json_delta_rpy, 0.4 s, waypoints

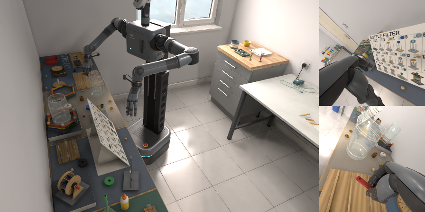R 293 -454 92, 0 -1 -100, 84 55 0, 4, tips 16 36 123, 24 56 125, 6 56 125, -13 42 57. L 544 340 271, 0 1 -100, -87 -50 0, 96, tips 17 13 122, 29 -106 123, 6 -107 125, -18 -107 121. Base. Camera 1332 1136 1143, -64 -47 -61, -63 78 6

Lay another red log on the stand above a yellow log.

{"right": {"position": {"x": 56.5, "y": -19.2, "z": 0.7}, "rotation": {"roll": -0.1, "pitch": -0.6, "yaw": -25.3}, "grip": 0.00, "thumb": {"thumb_x": 6.0, "thumb_y": 36.4, "thumb_z": -18.7}, "index": {"index_x": -1.0, "index_y": -19.2, "index_z": -9.2}, "middle": {"middle_x": 0.0, "middle_y": -17.7, "middle_z": -10.8}, "ring": {"ring_x": 0.2, "ring_y": -0.8, "ring_z": 0.4}}, "left": {"position": {"x": -0.3, "y": 0.2, "z": 0.2}}}
